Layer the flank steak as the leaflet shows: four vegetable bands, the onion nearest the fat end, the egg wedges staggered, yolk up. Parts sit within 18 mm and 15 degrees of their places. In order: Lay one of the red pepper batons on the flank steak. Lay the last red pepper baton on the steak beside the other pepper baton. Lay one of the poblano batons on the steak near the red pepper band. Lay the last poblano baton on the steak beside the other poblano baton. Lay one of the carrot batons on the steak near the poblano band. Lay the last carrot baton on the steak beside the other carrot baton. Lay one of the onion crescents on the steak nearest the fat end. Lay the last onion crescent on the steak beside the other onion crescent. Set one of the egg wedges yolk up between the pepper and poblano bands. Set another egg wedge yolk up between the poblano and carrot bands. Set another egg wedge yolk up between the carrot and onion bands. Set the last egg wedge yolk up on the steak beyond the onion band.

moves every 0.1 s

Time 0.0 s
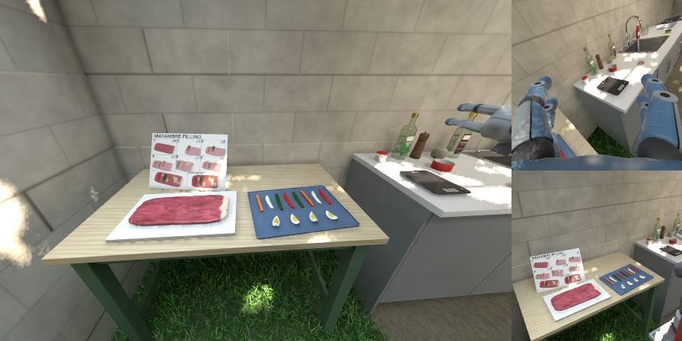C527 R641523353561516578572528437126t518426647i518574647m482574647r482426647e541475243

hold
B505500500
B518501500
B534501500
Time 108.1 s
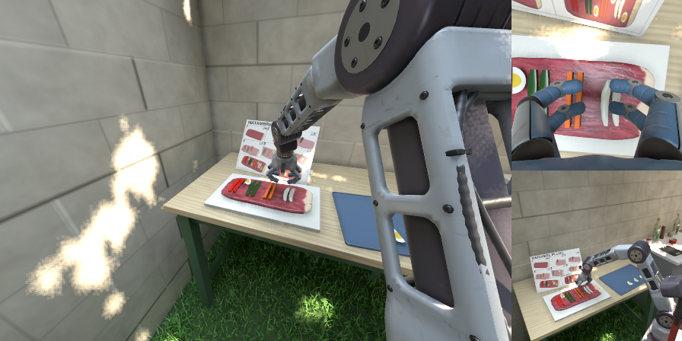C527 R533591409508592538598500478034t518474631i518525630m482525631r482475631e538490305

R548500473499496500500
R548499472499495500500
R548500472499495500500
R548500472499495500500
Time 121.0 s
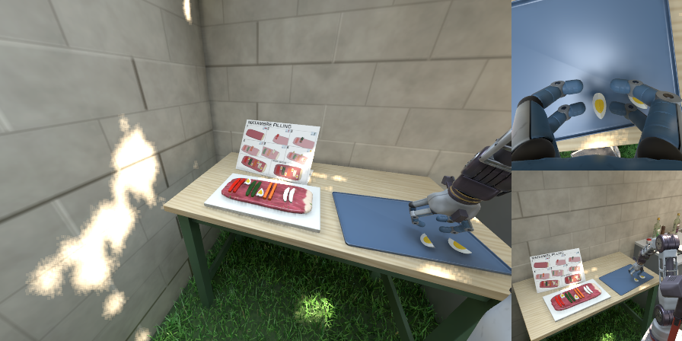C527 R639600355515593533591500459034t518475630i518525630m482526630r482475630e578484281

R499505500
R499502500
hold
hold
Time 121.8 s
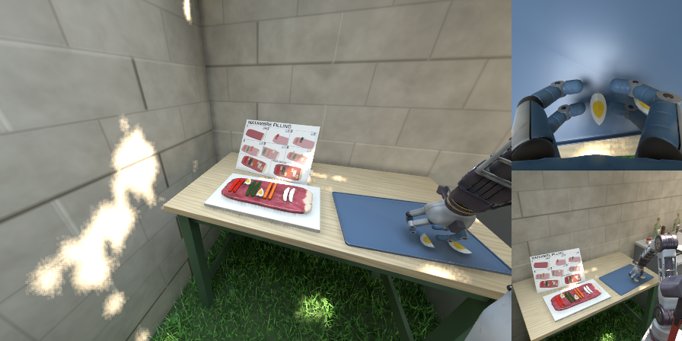C527 R638608354512594533594500466034t518475630i518525630m482526630r482475630e581486284

R499515499500495500500
R500508499
R500503500
hold
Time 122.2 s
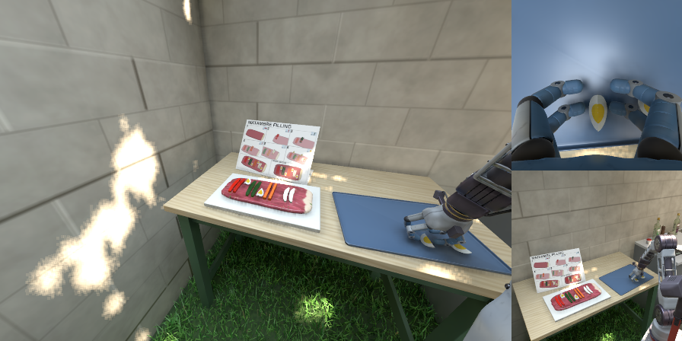C527 R638612354511594533595500469034t518475630i518525630m482526630r482475630e583487285

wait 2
Rt500504500i500497500m500497500r500503500
R500501500t500505500i500493500m500493500r500505500
hold
R500502500t500502500m500495500r500505500
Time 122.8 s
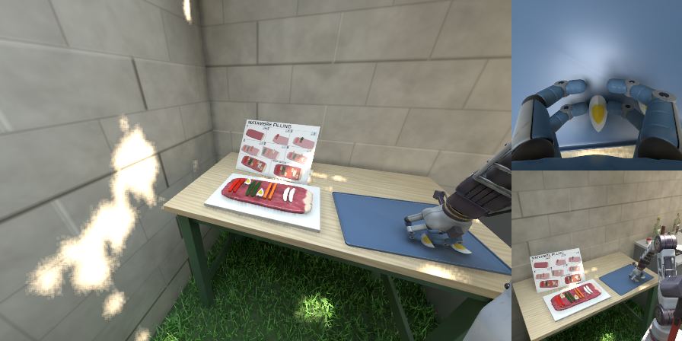C527 R638612354511594533595500469024t518480630i518520630m482520630r482479630e584488285

Rt500502500i500495500m500495500r500505500
R500502500t500502500
Rt500503500m500501500r500499500
Rt500499500i500499500m500499499r500501499
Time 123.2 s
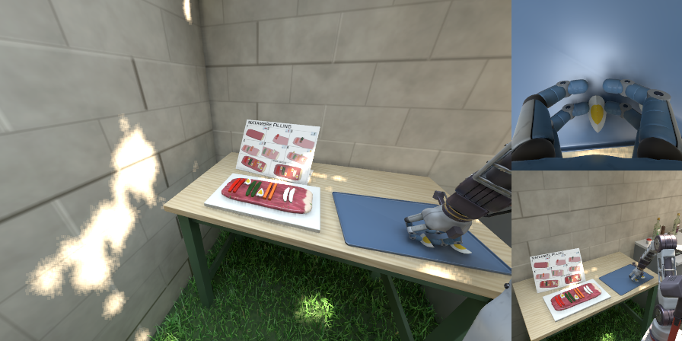C527 R638612354511594533595500469018t518482630i518516630m482518631r482481631e584488286

Rt500500499i500497498m500495498r500505498
Rt500501499i500496498m500494498r500507498
R499500500t500502499m500494498
R499499500r500506498
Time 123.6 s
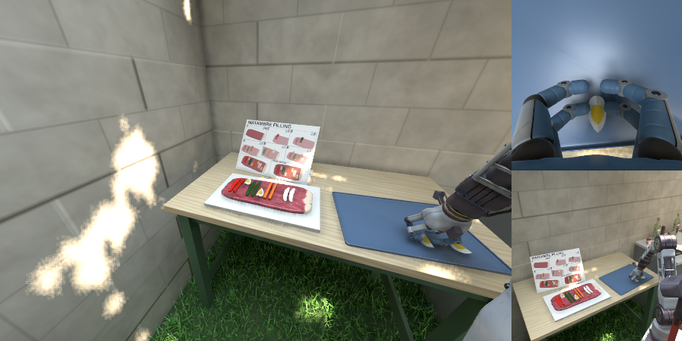C527 R638612354511594533595500469013t518483629i518512629m482518630r482482630e584488286

R500497500
R500493500
R500485500
R500478500
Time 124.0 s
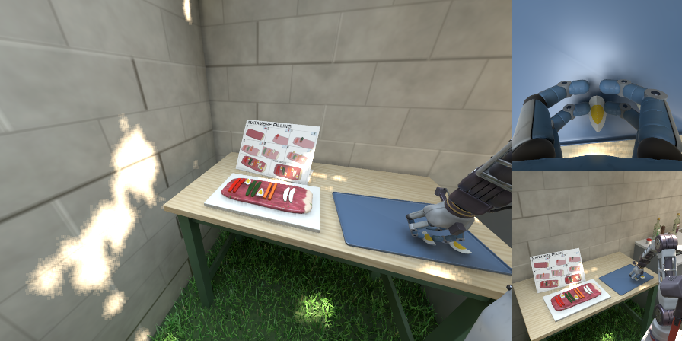C527 R638608354511594533595500469012t518483629i518512628m482518630r482482630e582486284

R501479500
R501484500
R500492500
hold
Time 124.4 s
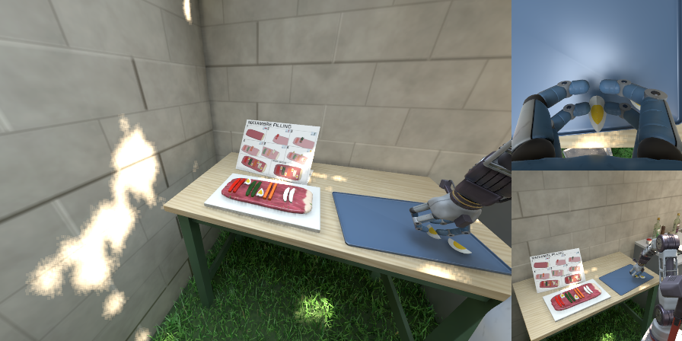C527 R638602354511594533595500469012t518483629i518512628m482518630r482482630e579484281

hold
R494495504
R487490509
R477484514
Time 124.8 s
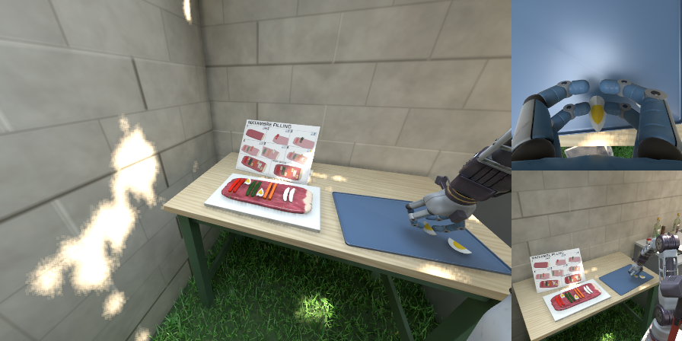C527 R635599356511594533595500469012t518483629i518512628m482518630r482482630e577484281

R470481518
R462480523501500500500
R456484527
R453489529
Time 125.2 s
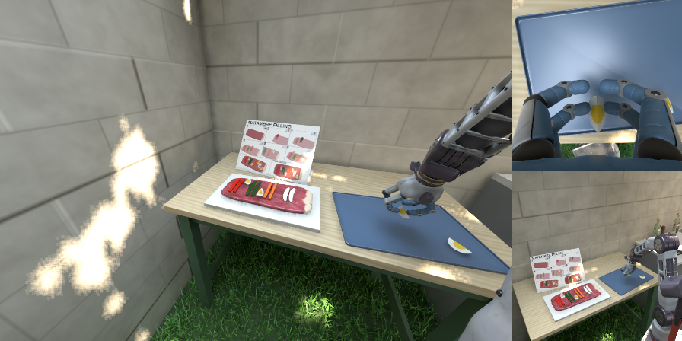C527 R618592366511593534595500468012t518483629i518512628m482518630r482482630e569481280

R452493530500500500500
R452497530
R451499530501501500500
R452500530
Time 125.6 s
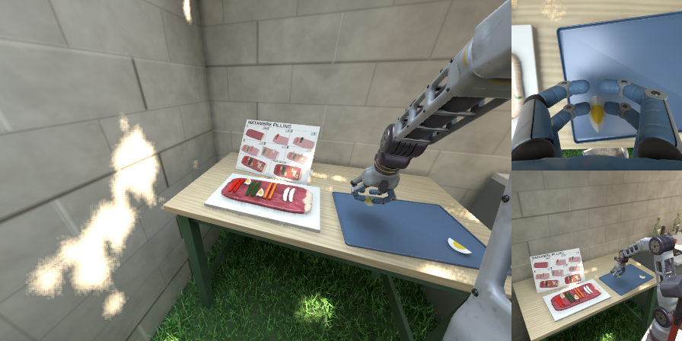C527 R600590377512593534595500468012t518483629i518512628m482518630r482482630e562481283

R452499530
R452500530
R451501530501500500500
R451500530
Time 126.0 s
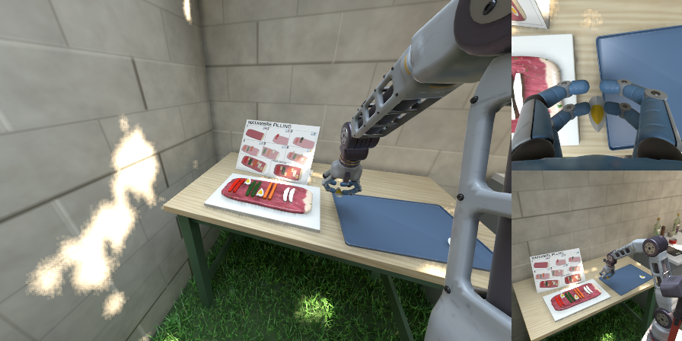C527 R577590392513593535594499467012t518483629i518512628m482518630r482482630e556483290

R451500530
R452500530
R452501530
R452500530501500500500
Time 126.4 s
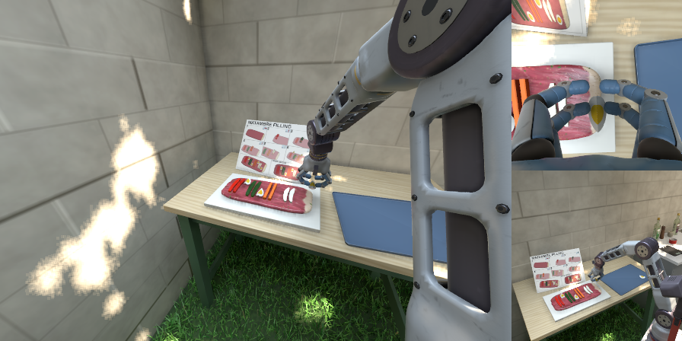C527 R556590404513593535594499467012t518483629i518512628m482518630r482482630e549487299

R452500530
R452502529
R455506527
R463512522501501501500
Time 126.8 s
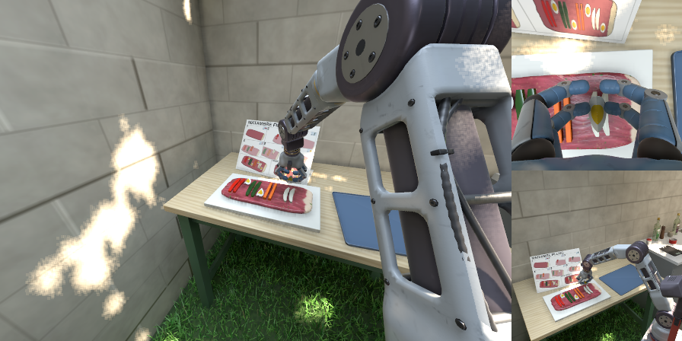C527 R537592416513593535594500467012t518483629i518512628m482518630r482482630e541493308

R473518517
R484521510
R494520504
R499514500
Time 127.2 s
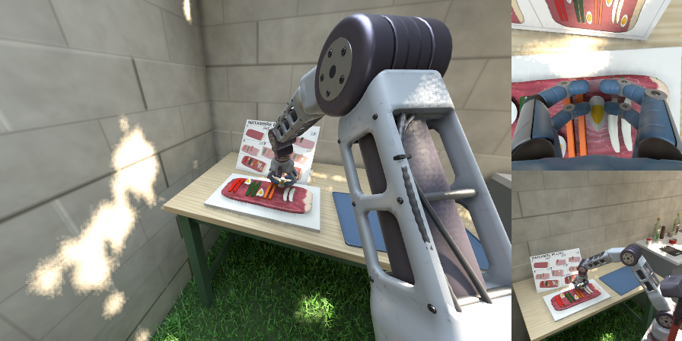C527 R531600420513593536594500466012t518483629i518512628m482518630r482482630e537498315

R500508499
hold
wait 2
Rt500499500i500501500m500496498r500504498
Rt500496500i500506501m500500499r500499499
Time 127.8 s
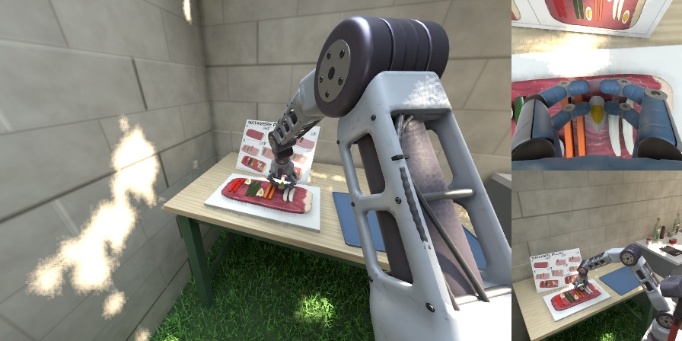C527 R531601419513593536594500466013t518483629i518512628m482518630r482482630e537498315

Rt500493501i500511502m500505500r500495500
Rt500494502i500511502m500507501r500493501
Rt500496501
hold
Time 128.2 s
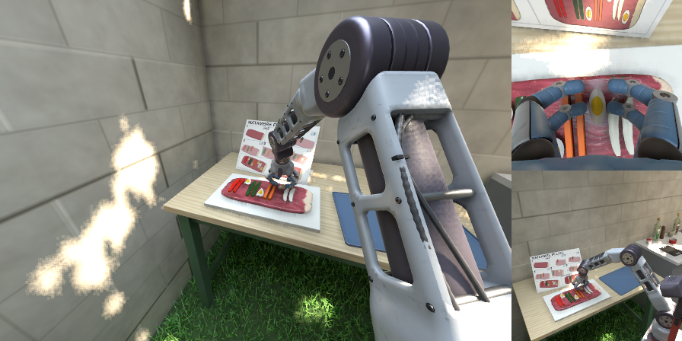C527 R531601419512593536594501466031t518476631i518523630m482523631r482477631e537498315

Ri500502500
hold
hold
hold
R500495501t500499500i500501500m500501500r500499500
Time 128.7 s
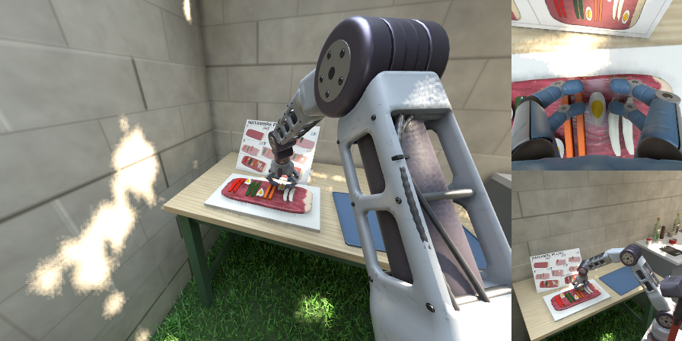C527 R531601419512593536594501466033t518475630i518525631m482524631r482476631e537498315

R502488500
R508481496500499499500
R517478490
R531481483500497500500
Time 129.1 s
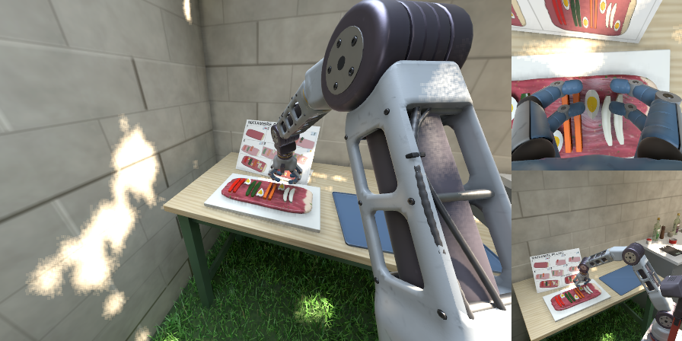C527 R535594418513592536594500467035t518475630i518525631m482525631r482475631e539495311

R542489476500496501500
R547495473500495500500
R548498472499495500500
R548500473499495500500
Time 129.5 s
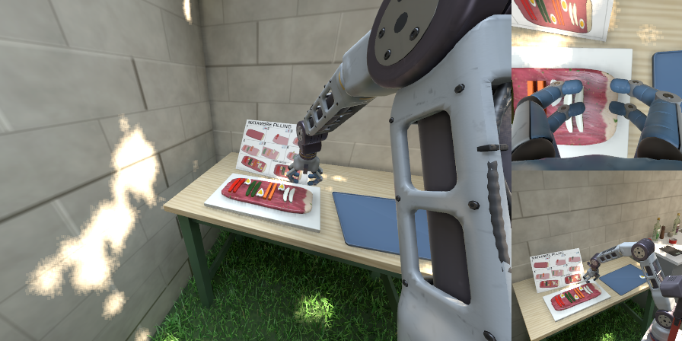C527 R553591407510592537596500474035t518474630i518525631m482525631r482475631e547488301

R548500473499494500500
R548500473500493500500
R548500472500493500500
R547500472499493500500
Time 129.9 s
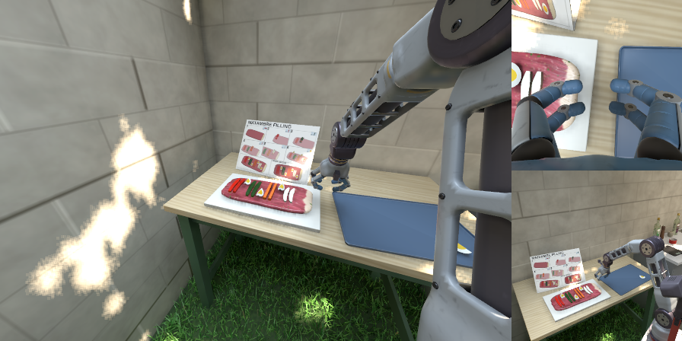C527 R573591396506592538599501483035t518474630i518525631m482525631r482475631e555484293

R547500473499493500500
R548500473499492499500
R548500472499492499500
R548500472499492500500
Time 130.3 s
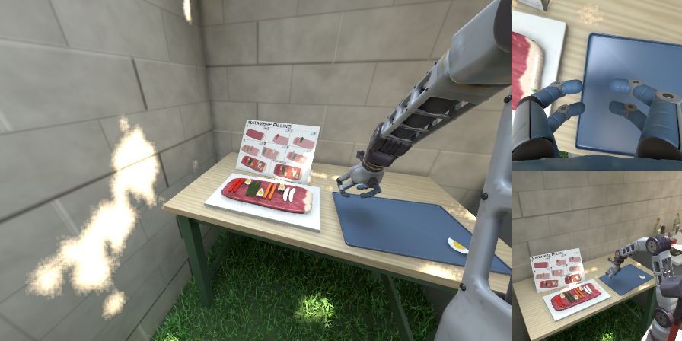C527 R593591384502593537600500494035t518474630i518525631m482525631r482475631e563483287

R547500473500492500500
R547500473500492500500
R548500473499493500500
R548501473499493499500
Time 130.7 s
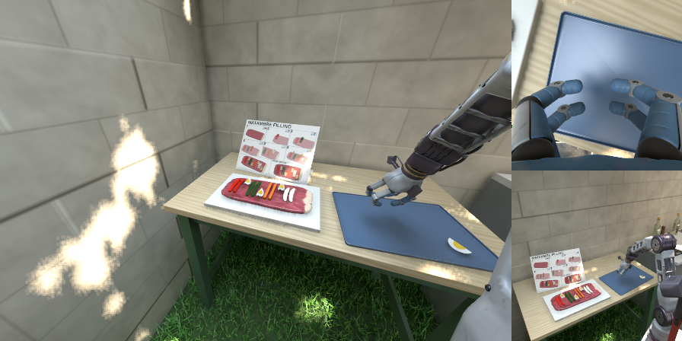C527 R614591372498593537600501505035t518474630i518525631m482525631r482475631e570483283

R547501472499493499500
R548500472500493500500
R548500473500493500500
R548501473499494500500
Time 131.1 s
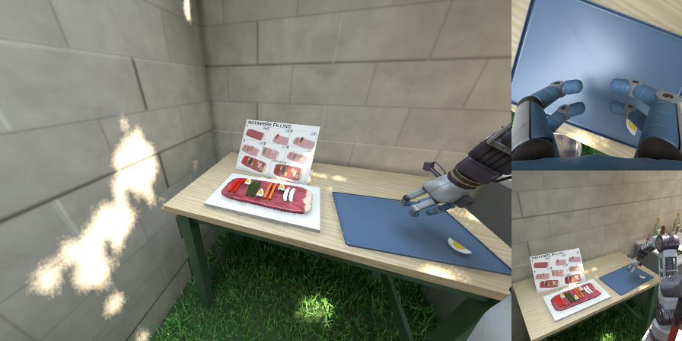C527 R634591361494593536599500516035t518474630i518525631m482525631r482475631e580485281

R546503473499495500500
R541508476500495500500
R533513481500495499500
R521518488
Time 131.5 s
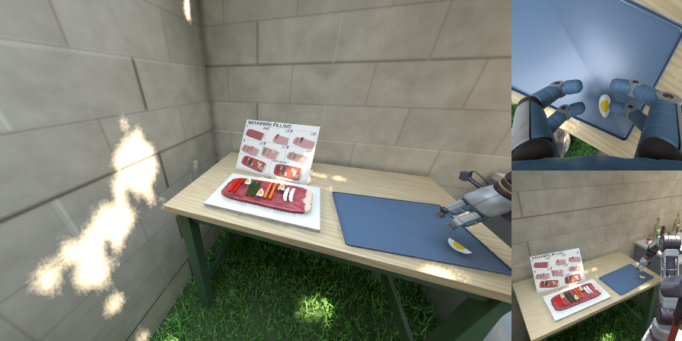C527 R651594351491593535597500523035t518474630i518525631m482525631r482475631e590489281

R510519494499499500500
R503516498
R501511500
R500505500
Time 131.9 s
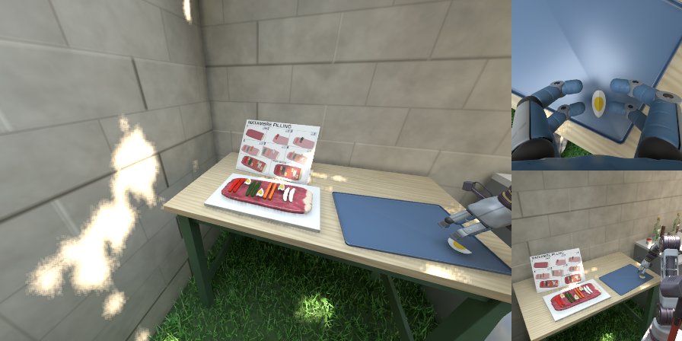C527 R654601349491593535597501524035t518474630i518525631m482525631r482475631e595491282

hold
hold
hold
R500509500
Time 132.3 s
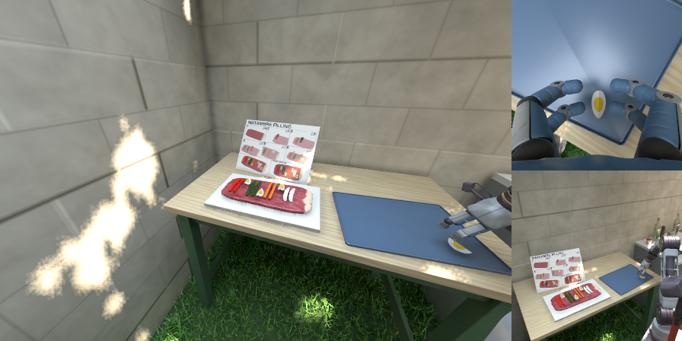C527 R654601349491593535597500524035t518474630i518525631m482525631r482475631e595491282

R501518500500502500500
R502522500500503500500
R502519500500503500500
R501514501
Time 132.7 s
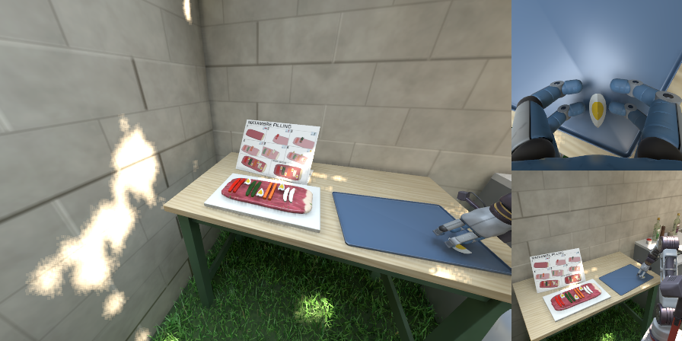C527 R654610349492593535598501521035t518474630i518525631m482525631r482475631e598494284

R500509500
hold
hold
hold
R500500500t500504500i500497500m500496500r500504500
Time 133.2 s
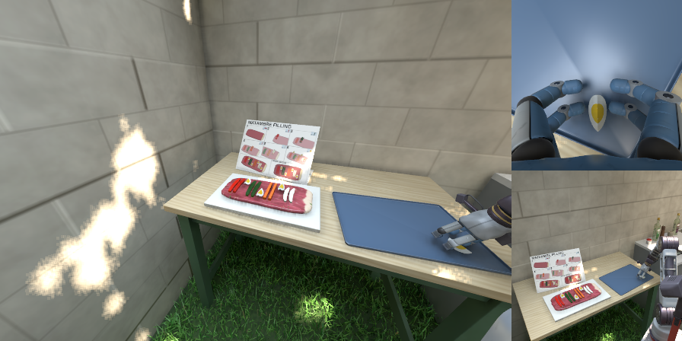C527 R654611349492593535598500521035t518475630i518525631m482525631r482475631e599495285

R500501500t500506500i500493500m500495500r500505500
Ri500495500m500495500r500505500
R500502500i500495500m500495500r500505500
Rt500502500i500495500m500495500r500505500
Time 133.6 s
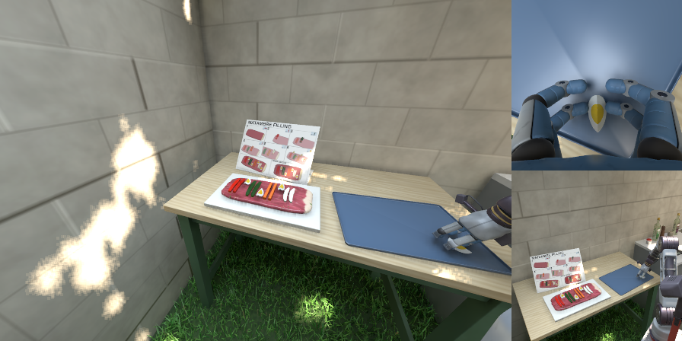C527 R655612349492593535598500521023t518480630i518519631m482519631r482481631e599495285

Rt500502500m500496500r500505500
R500502500t500503500m500500499r500500499
Rt500501500i500499500m500499499r500502499
Rt500500499i500497499m500495498r500505498
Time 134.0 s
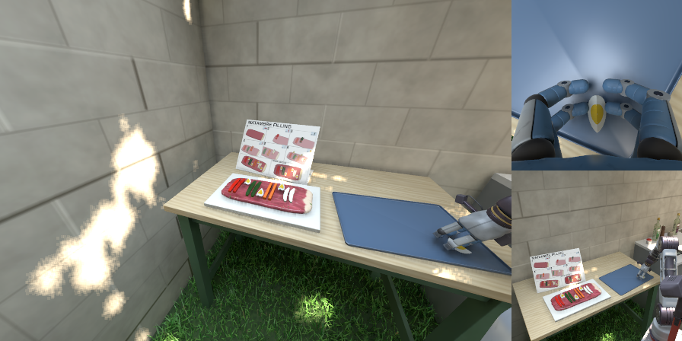C527 R655612349492593535598500521017t518483630i518516630m482519630r482481631e599495285

R500501500t500501499i500495498m500493498r500507498
R500500500t500501499
R500499500r500507497
R500498500
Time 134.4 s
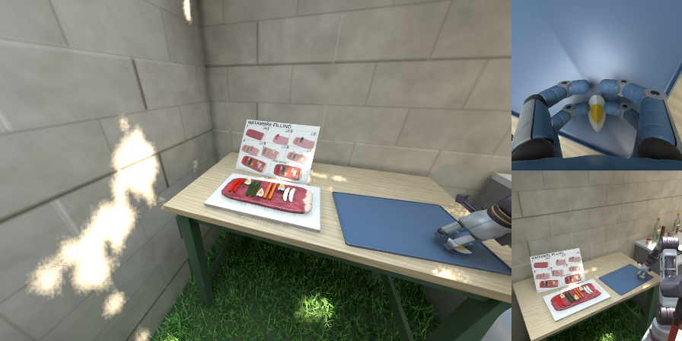C527 R655612349492593535598500521012t518484629i518511629m482518630r482482630e599495285

R500493500r500506498
R500484500
R500478501
R500479501
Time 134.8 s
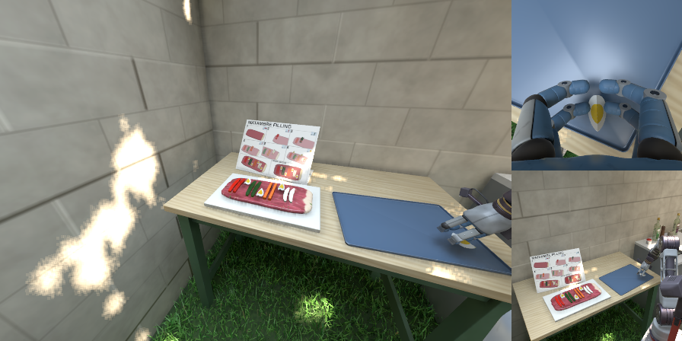C527 R654605349492593535598500521011t518484629i518511629m482518631r482482631e596493284

R500484500
R500492499
R500498500
hold
hold
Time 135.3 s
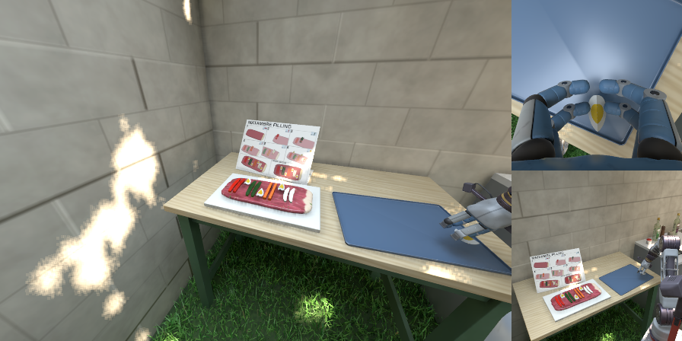C527 R654602349492593535598500521011t518484629i518511629m482518631r482482631e595492282

R494495503501502499500
R486490506501503499500
R476484510500504500500
R469481513499505500500
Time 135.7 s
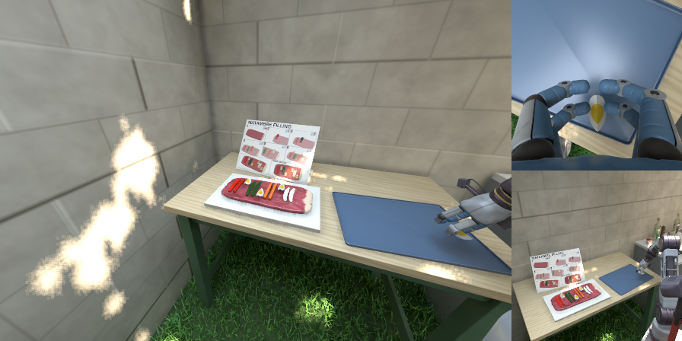C527 R649598352494593536599500517011t518484629i518511629m482518631r482482631e590489281

R460480517500505500500
R455483520500506500500
R451488521500506500500
R450492521500506500500
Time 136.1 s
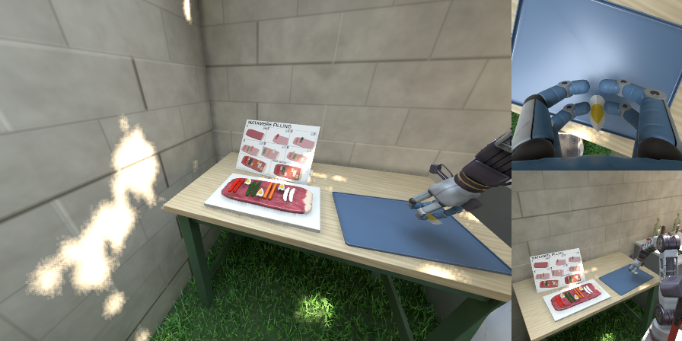C527 R631591360498593536600499508011t518484629i518511629m482518631r482482631e577483280

R450497521500507501500
R450499521500507501500
R450500521500507500500
R449500521500507500500
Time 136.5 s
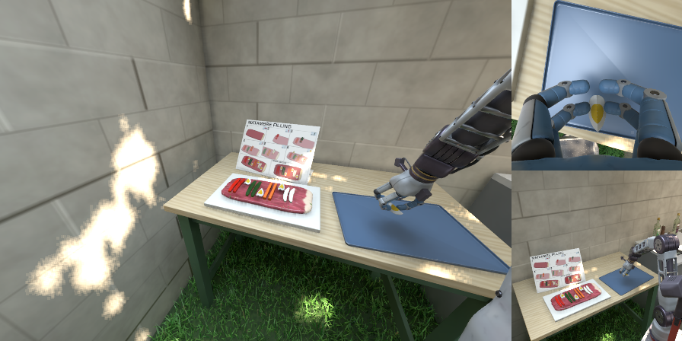C527 R610590368501593536600499498011t518484629i518511629m482518631r482482631e567481279

R449500522500507500500
R450500522500507500500
R450500522501507501500
R449499521501507501500
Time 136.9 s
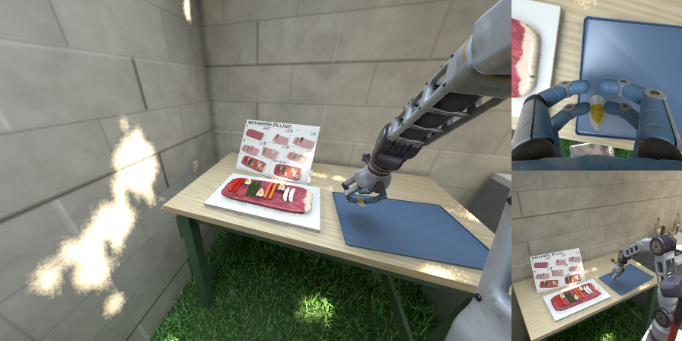C527 R588590378505593536599499488011t518484629i518511629m482518631r482482631e559480281

R449500521500507500500
R450500521500507500500
R450500521500506501500
R449501521500506501500
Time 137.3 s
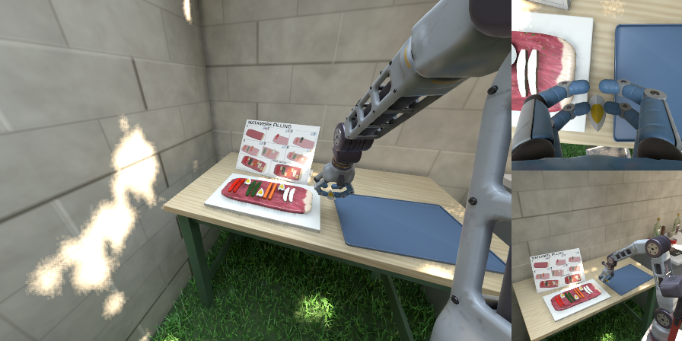C527 R570590385508593535598499479011t518484629i518511629m482518631r482482631e552481286

R450503521500506500500
R453507520500505500500
R463513516501504500500
R473520511501503501500
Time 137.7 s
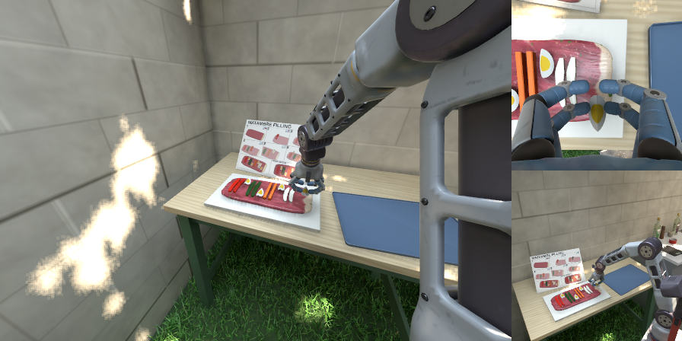C527 R548593394512593534596499471011t518484629i518511629m482518631r482482631e545484294

R485522505500502501500
R495520502
R500514500
R501508500
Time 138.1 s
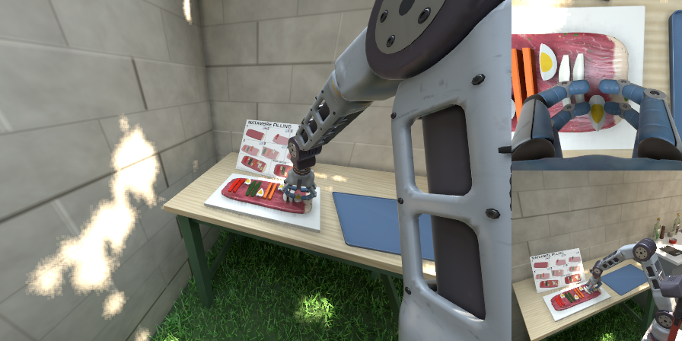C527 R544601396511593534595500469011t518484629i518511629m482518631r482482631e543487299

R500503500
hold
hold
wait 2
Rt500498500i500503500m500497498r500502498
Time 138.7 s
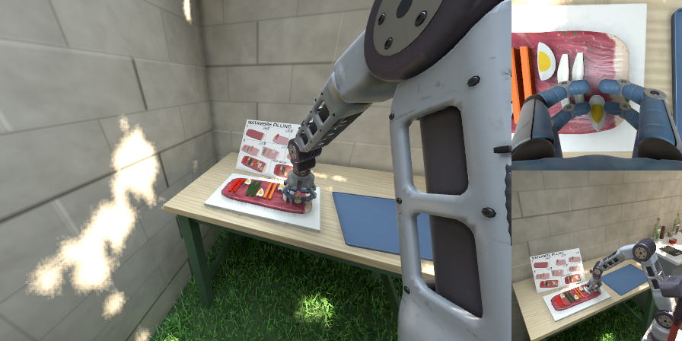C527 R544602396511593534595500469012t518484629i518511629m482518631r482482631e543487300

Rt500494501i500509501m500503499r500497499
Rt500493501i500513502m500506500r500494500
Rt500494501m500507501r500493501
hold
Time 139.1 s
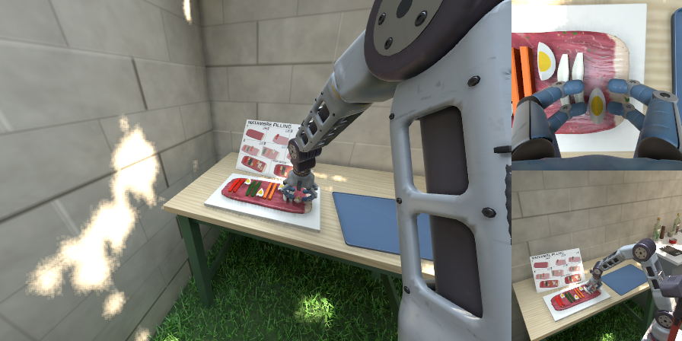C527 R544602396511593534595500469031t518476630i518523630m482523631r482477631e543487300

Rr500498500
hold
hold
hold
R500495500
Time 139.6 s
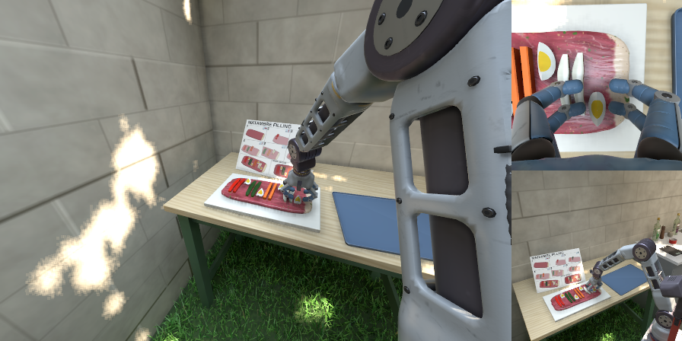C527 R544602396511593534595500469033t518475631i518524631m482525631r482476631e543487300

R501488500
R506478499
R514473497
R528470494
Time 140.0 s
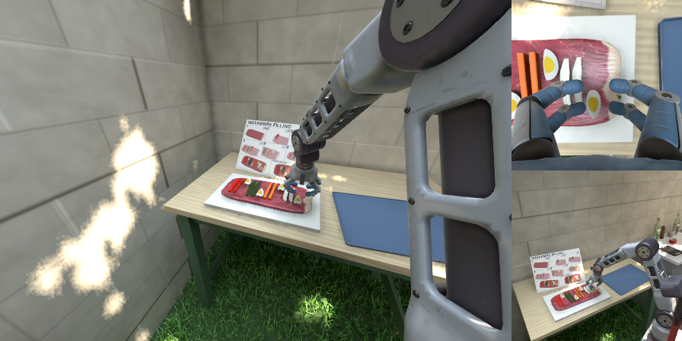C527 R547594395511593534595500469033t518475631i518524631m482525631r482476631e545485295

R541473491
R549476489500501500500
R550480488
R547483489500502500500
